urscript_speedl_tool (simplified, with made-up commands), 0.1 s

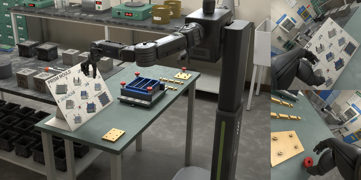R 346 953 2574, 0 100 0, -100 0 7, 44, tips 12 11 105, 20 68 105, 6 68 105, -8 34 55, -18 33 50. L -240 733 1827, 0 100 1, 72 0 -69, 44, tips 12 -11 104, 20 -68 105, 5 -67 105, -8 -34 56, -18 -33 50. Base. Camera 1815, 0 41 91, 100 1 0

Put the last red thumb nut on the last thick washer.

right: speedl(in_tool([-0.003, 0.003, 0.023, 0.00, 0.00, 0.00]), a=5)
right: rq_move(117)
right: set_thumb([0.000, 0.000, 0.000])
right: set_index([0.000, 0.000, 0.000])
right: set_middle([0.000, 0.000, 0.000])
right: set_ring([0.000, 0.000, 0.000])
right: set_little([0.000, 0.000, 0.000])
left: speedl(in_tool([0.000, 0.000, 0.000, 0.00, 0.00, 0.00]), a=5)
left: rq_move(116)
left: set_thumb([0.000, 0.000, 0.000])
left: set_index([0.000, 0.000, 0.000])
left: set_middle([0.000, 0.000, 0.000])
left: set_ring([0.000, 0.000, 0.000])
left: set_little([0.000, 0.000, 0.000])
set_base([0.000, 0.000, 0.00])
